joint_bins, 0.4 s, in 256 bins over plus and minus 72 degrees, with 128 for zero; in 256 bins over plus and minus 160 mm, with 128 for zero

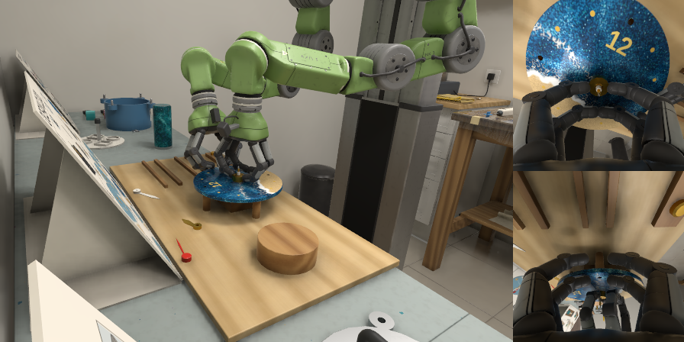R joints -10 -12 54 63 163 122 -25, 484 -16 56, 1 43 -90, -100 2 0, 23, tips 18 -20 131, 18 19 130, -18 20 131, -18 -19 131. L joints -18 -24 87 35 41 -121 173, 467 73 64, 0 0 -100, 40 -92 0, 20, tips 18 18 130, 18 -18 130, -18 -6 125, -18 7 125. Torso joints 721. Base. Camera 851 661 340, -54 -76 -35, -83 56 6

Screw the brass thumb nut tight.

128 128 128 128 128 128 128 47 128 128 128 128 128 128 128 128 128 128 128 128 129 128 125 132 130 126 100 11 128 134 131 128 119 134 128 120 132 128 136 132 128 128 128 128
